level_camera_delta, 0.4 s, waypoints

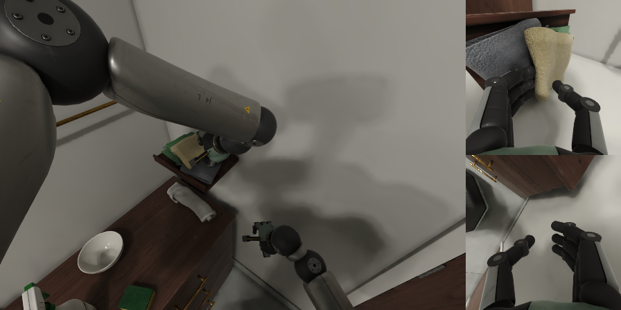R 108 717 324, -14 89 43, -6 -44 90, 28, tips 0 -24 145, 23 22 147, 0 22 147, -23 22 147. L -91 410 484, -43 66 61, -49 -74 46, 29, tips 0 24 145, 23 -23 147, 0 -22 147, -23 -23 146. Base. Head -8 42. Camera 806, 0 67 74, 100 0 0

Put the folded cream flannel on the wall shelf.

R500500500t500500500i500500500m500500500r500499500 L518487483502509495501t500501500i500500500m500500500r500500500 B500500500
